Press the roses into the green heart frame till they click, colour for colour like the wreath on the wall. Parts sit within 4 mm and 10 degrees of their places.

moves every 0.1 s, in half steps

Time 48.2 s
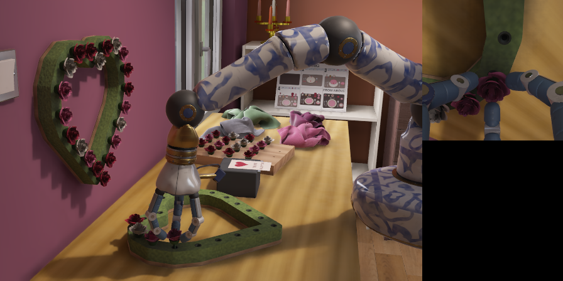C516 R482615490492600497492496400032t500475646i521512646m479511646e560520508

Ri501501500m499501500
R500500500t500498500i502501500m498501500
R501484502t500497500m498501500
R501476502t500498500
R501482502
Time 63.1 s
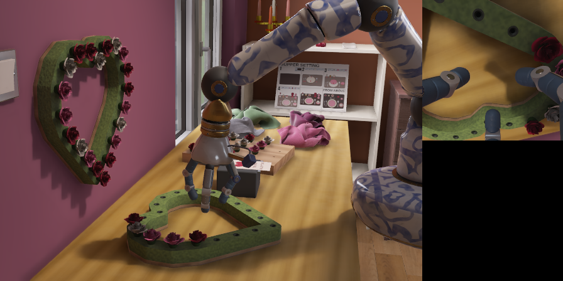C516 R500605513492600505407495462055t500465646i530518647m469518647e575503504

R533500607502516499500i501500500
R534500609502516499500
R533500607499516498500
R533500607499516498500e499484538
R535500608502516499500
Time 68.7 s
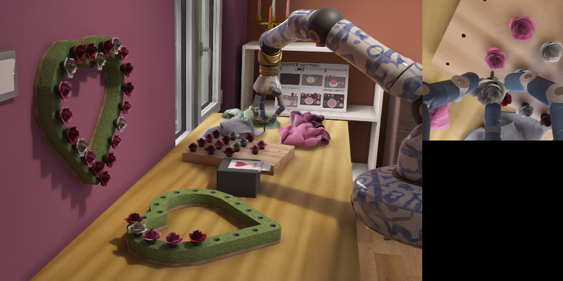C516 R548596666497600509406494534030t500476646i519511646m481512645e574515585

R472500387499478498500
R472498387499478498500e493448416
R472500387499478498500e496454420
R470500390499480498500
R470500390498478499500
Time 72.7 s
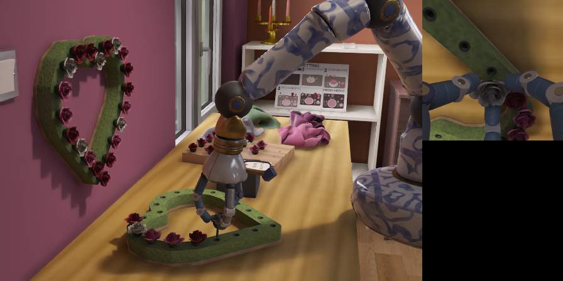C516 R505611498491600503431496428029t500477645i519511645m480511646e576502504

R500520500
hold
hold
R500500500
R500502500t500502500i496498499m505498499
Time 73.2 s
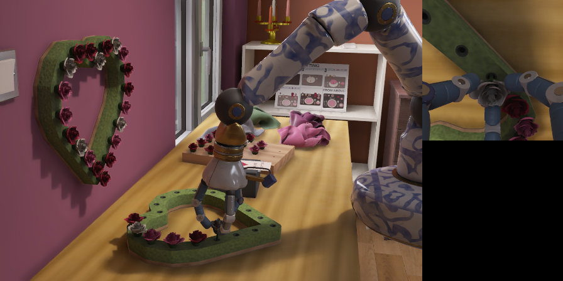C516 R505614498491600503431496428029t500477645i519511645m480511646e575503503

R499512502t500501500i499499500m502499500e496508493
R495520504t500499500i501500500m499500500e491514492
Ri501501500m498501500
R499500502t500498499i501501499
R499484502t500498500i502501500m498501500
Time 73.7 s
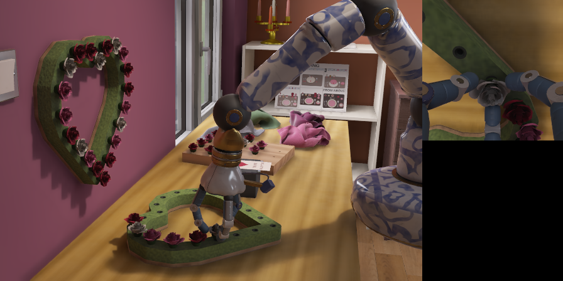C516 R504616498491600503431496428033t500475646i521512646m479512647e574505502

R497476503
R496482501i502501501m498501500
R500492500t500499501i502502501m498501500
Rt500498501i502502501m498501500
Ri502501500
Rt500502500i498498500m503499500
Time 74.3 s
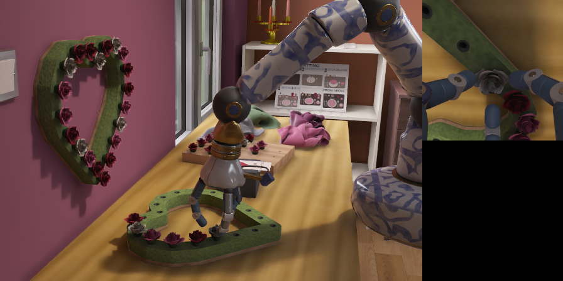C516 R504613499491600503431496428040t500472647i524514646m476514647e575504503

R501494502t500509500i493495500m508496500
R501488502t500512500i490494500m510494500
R500488500t500505500i497499500m503498500
Rt500507497i491495496m509494496
R500508500t500502500i498499500m502499500
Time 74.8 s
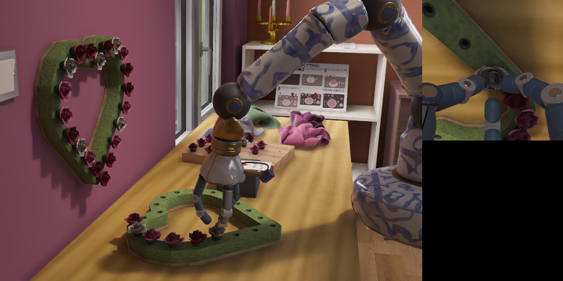C516 R504611499491600503431496428017t500483645i514508645m486508645e576503503

R500518500t500504499i496497498m504497498
R498524501t500510496i488493494m512493494
R499528502t500506497i493496496m507496496
R498528501t500503499i496497499m501499500
hold
Rm501499500
hold
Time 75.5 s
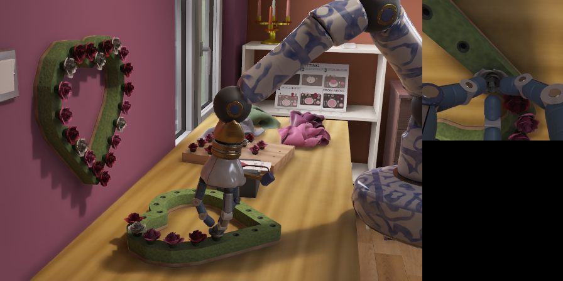C516 R504613498491600503431495428014t500485645i514509644m489506644e575504503

R499524502t500502499
R499504502t500497500i501500500m496502501
R499482504t500487502i510505502m487508503
R504462520500502500500t500482502i516509502m481511503
R510450541500506500500t500484501i515508502m484510502
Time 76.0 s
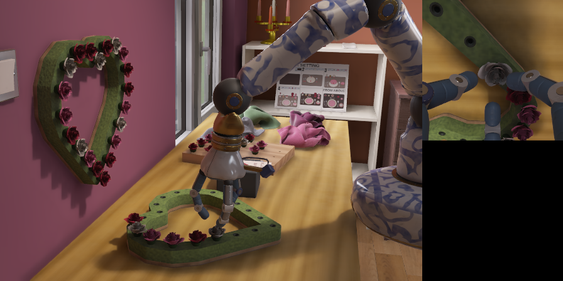C516 R504608501491600503430496429041t500471647i524514646m476514647e577502505

R518466572500510500500
R522486598500512500500t500496500e513472536
R526498613500514500500i502501500
R526500613500516500500
R527500615501516498500
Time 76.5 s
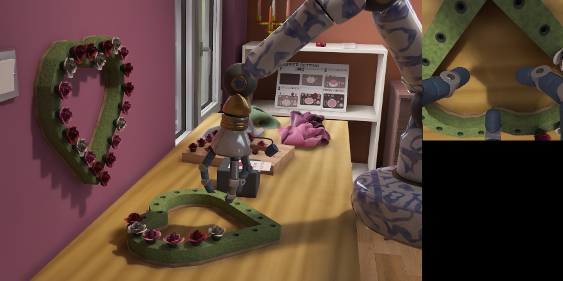C516 R510605527491600503422495438055t500465647i531518647m470518647e580494515

R527500615501516498500
R527502615502516499500
R526500613500516500500e496492541
R526500613500514500500
R526500613502514499500
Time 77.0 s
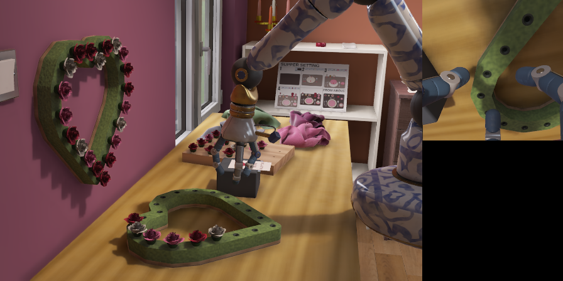C516 R517605557492600504414495449055t500465647i531518647m470518647e579491527

R527502615502516499500
R527500615502516499500
R526500613500514500500
R526500613500514500500e487512546
R527502615502516499500
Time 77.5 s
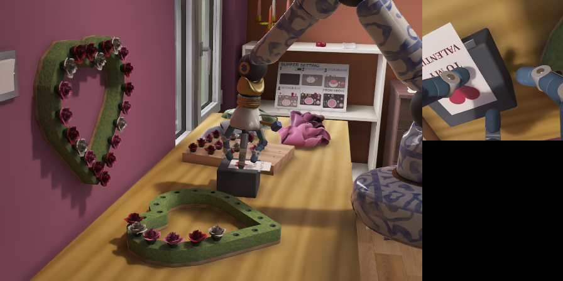C516 R524605587493600505408495462055t500465647i531518647m470518647e577492541

R526500611502516499500
R528500611500516500500
R527500615500516500500
R527502615502514499500
R527500615502514499500
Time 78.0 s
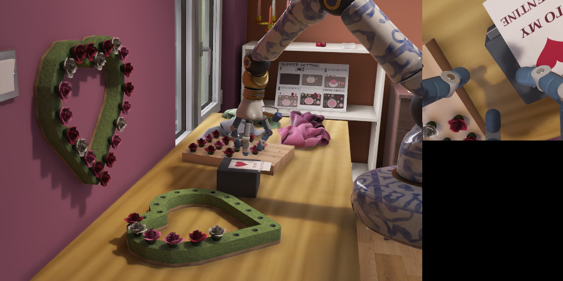C516 R531606616494600506403496474055t500465647i531518647m470518647e573498556

R528500613500516500500e487532559
R526500613500516500500
R526502611502514501500
R528502611502514501500
R525506601502514501500
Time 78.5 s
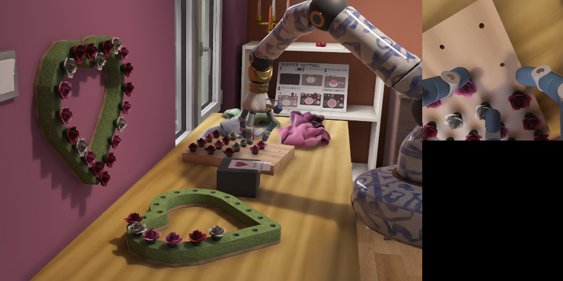C516 R538606646495600507401496488055t500465647i531518647m470518647e572508573

R518514585500512500500
R511522557500508500500
R509526535502504501500
R504518513502502501500
hold
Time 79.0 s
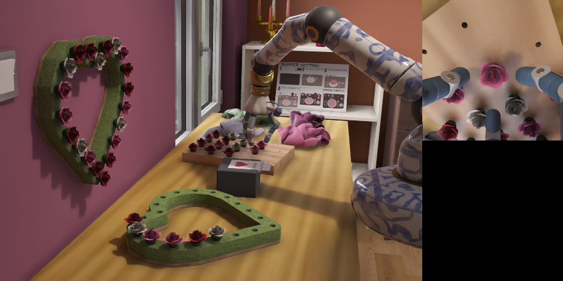C516 R540611657495600507400496493055t500465647i531518647m470518647e572516584

hold
hold
R499516498t500506500i495497500m505496500
R499530498t500511500i490494500m510494500
R499534498t500512500i489494500m510494500
R499528498t500504499i495497498m505497498
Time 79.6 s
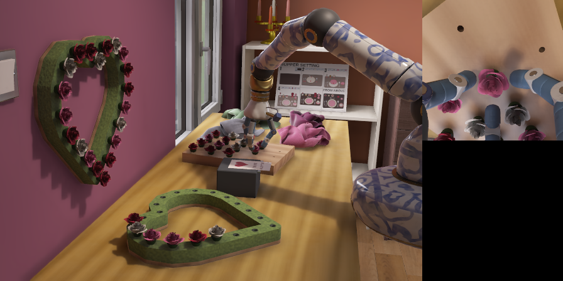C516 R540616657495600507400496493037t500474647i523513647m477513647e571518584

R499518498t500501500i498499500m502499500
R498512501t500502499i497498499m503498499
Rt500507498i494496498m507496498e493508498
Rt500505499i495497498m505497498
R500498500
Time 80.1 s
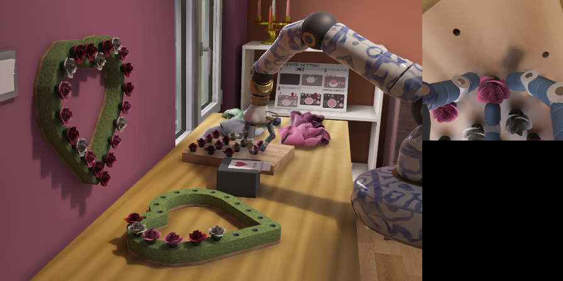C516 R540618656495600507400496493031t500476646i521512646m480512646e570520584

R500492500
R500474500
R499452498
R499430496
R498418488500498500500
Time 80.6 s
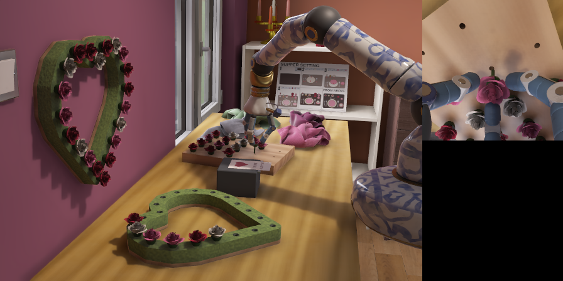C516 R540609656495600507400496493031t500476646i521512646m480512646e571515582

R494424460500494500500
R488440428500490500500i495497498m505497498
R483464403500486500500t500505498i494496498
R481488391499486498500m506497498e506450425
R480500387499484498500e506458425
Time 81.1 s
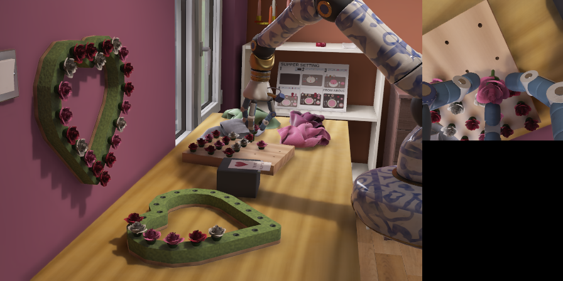C516 R537596640494600508401495485031t500477646i520512646m480511646e575501567

R480500387498484499500e512462431
R482498388498484499500e517466438
R482500388498486501500e519468440
R480500387500486500500i495497498m505497498
R480500389499484498500t500503499i496497499m504498499
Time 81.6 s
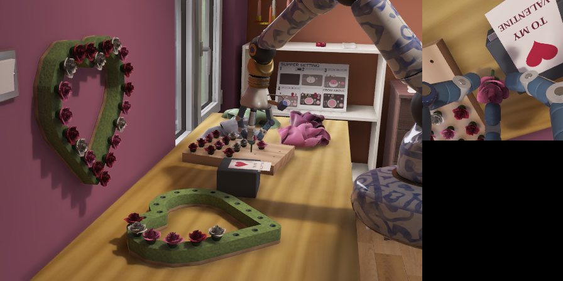C516 R532597608493600507404495471030t500477646i520512646m480512646e579492550

R480500389498484499500
R480500389498484501500
R482498388498484501500
R482498386499484498500
R480500387499486498500
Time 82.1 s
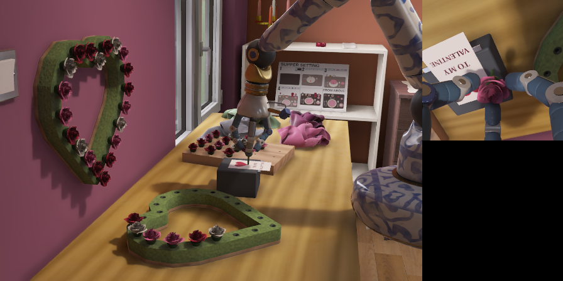C516 R527597578493600506410496457031t500477646i520512647m480512646e586486538

R480502389498486501500e514494456
R480500389498484501500
R482500388498484501500
R480500387498484501500
R480500387498484501500
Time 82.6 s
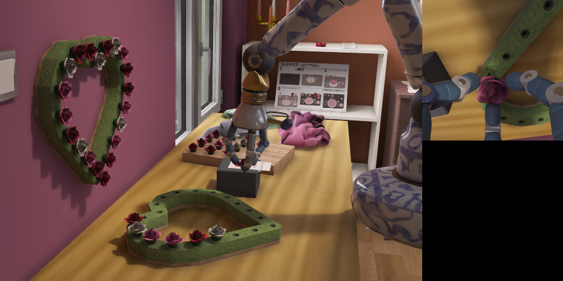C516 R523597552492600504416496446031t500477646i520512647m480512646e589485527

R480498387500484500500
R482500386499484498500
R482500388498484501500
R482502388498484501500e497514455
R484510392498486501500
